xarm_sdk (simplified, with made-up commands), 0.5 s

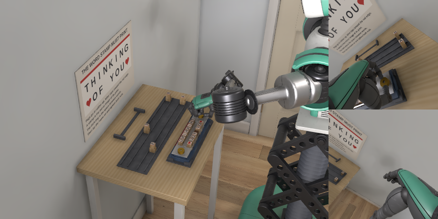R 441 -178 1278, 0 0 -100, 100 0 0, 96, tips 15 -12 123, 21 106 124, 4 106 125, -13 107 122, -28 104 102. L 428 118 875, 3 1 -100, -99 -15 -3, 10, tips 21 -30 107, 18 -65 108, 6 -45 62, -10 -42 56, -22 -42 51. Base. Camera 45 1426 1939, 30 -74 -60, -92 -38 0
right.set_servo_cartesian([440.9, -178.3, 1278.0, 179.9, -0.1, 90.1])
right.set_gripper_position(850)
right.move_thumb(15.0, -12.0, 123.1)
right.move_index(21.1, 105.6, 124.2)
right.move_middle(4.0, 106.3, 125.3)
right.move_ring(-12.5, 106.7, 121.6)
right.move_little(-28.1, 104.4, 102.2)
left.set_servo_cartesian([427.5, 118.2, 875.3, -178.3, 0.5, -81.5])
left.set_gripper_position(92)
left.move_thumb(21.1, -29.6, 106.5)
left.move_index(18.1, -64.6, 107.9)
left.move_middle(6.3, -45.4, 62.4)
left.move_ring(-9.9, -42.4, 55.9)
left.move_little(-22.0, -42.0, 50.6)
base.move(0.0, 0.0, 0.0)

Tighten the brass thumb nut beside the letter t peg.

right.set_servo_cartesian([441.6, -178.9, 1277.7, 180.0, -0.1, 90.1])
left.set_servo_cartesian([428.2, 116.5, 873.9, -178.4, 0.5, -81.7])
left.set_gripper_position(136)
left.move_thumb(21.2, -25.6, 106.6)
left.move_index(17.8, -68.4, 108.1)
left.move_middle(6.3, -44.4, 63.4)
left.move_ring(-9.9, -42.4, 56.9)
left.move_little(-22.0, -41.0, 51.6)
base.move(-0.2, 0.0, 0.0)
